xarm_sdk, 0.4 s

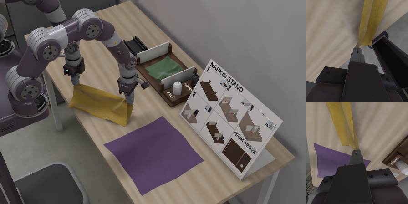R 473 -187 103, 1 -3 -100, 83 56 -1, 1. L 318 45 104, -5 4 -100, -83 -56 2, 2. Base. Camera -108 -1320 1404, 36 59 -72, 85 -52 0
right.set_servo_cartesian([473.1, -186.7, 103.1, -179.3, 1.9, 123.8])
right.set_gripper_position(14)
left.set_servo_cartesian([317.5, 45.0, 104.3, 178.9, 3.3, -56.2])
left.set_gripper_position(18)
base.move(0.0, 0.0, 0.0)

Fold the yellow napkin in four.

right.set_servo_cartesian([522.6, -151.4, 47.6, -179.8, 2.1, 123.8])
right.set_gripper_position(0)
left.set_servo_cartesian([367.4, 79.9, 48.5, 179.6, 3.0, -56.2])
left.set_gripper_position(0)
base.move(-0.2, 0.0, 0.0)
